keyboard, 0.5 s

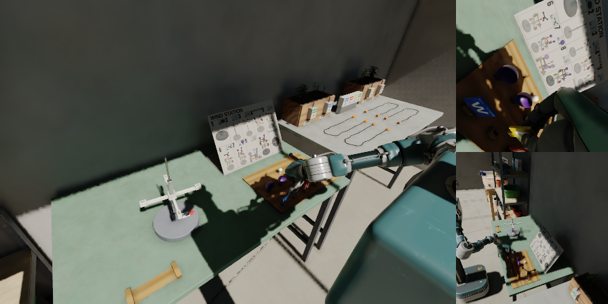R 294 590 656, 40 87 29, -58 0 81, 0, tips 15 39 124, 24 53 126, 7 53 125, -10 42 57, -22 41 51. Base. Camera 683, 1 56 83, 100 -2 0

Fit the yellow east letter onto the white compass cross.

> a66 r36 s32 q11 ring -1 1 -1 little 0 1 -1
